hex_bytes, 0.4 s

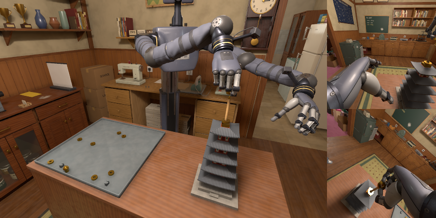R 207 180 482, 9 100 -1, -13 0 -99, 11, tips 18 29 107, 18 64 108, 6 45 63, -10 42 56, -22 41 51. L 419 286 490, -67 71 -21, -1 28 96, 96, tips 15 12 123, 21 -106 124, 4 -106 125, -13 -107 122, -28 -104 102. Base. Camera 580, -1 42 91, 100 1 0

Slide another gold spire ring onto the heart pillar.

7EC80689A808845800FFF800800800800800800800800800800800800800800800800800800800800800000800800800800800800800800800800800800800800800800800800
